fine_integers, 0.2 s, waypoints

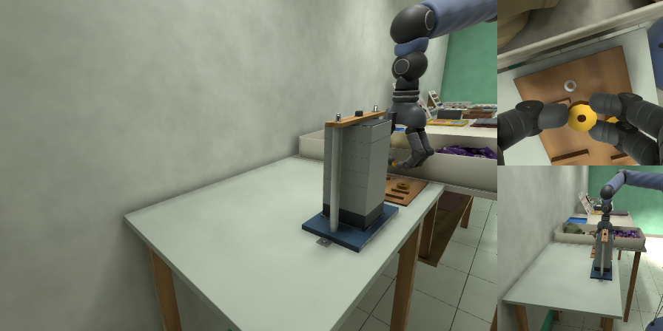R 501 -472 53, 1 1 -100, -66 75 0, 18, tips 0 -22 158, 15 18 160, -15 19 160. Camera 657 305 286, 34 -90 -29, -94 -33 -6
50109,-47244,5269,-11142,29278,76,1806,0,-2207,15823,1517,1766,15953,-1517,1933,15991

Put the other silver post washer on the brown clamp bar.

54140,-46882,3580,-11150,29311,61,256,0,-1703,15614,1517,1374,15754,-1517,1349,15693
